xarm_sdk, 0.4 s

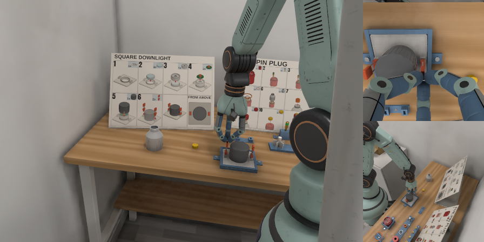R 252 -153 85, 0 0 -100, 100 -2 0, 3, tips 0 -9 146, 9 5 146, -8 5 146. Base. Camera -69 547 497, 53 -73 -43, -79 -61 5
arm.set_servo_cartesian([252.1, -152.6, 84.6, 179.8, -0.1, 88.7])
arm.set_gripper_position(20)
arm.move_thumb(0.0, -9.3, 146.3)
arm.move_index(8.9, 4.8, 146.3)
arm.move_middle(-8.4, 4.9, 146.5)
base.move(0.0, 0.0, 0.0)

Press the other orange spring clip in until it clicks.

arm.set_servo_cartesian([251.7, -152.4, 77.2, 179.8, -0.1, 87.3])
arm.set_gripper_position(1)
arm.move_thumb(0.0, -5.4, 145.3)
arm.move_index(4.1, 2.2, 144.9)
arm.move_middle(-3.4, 2.2, 145.0)
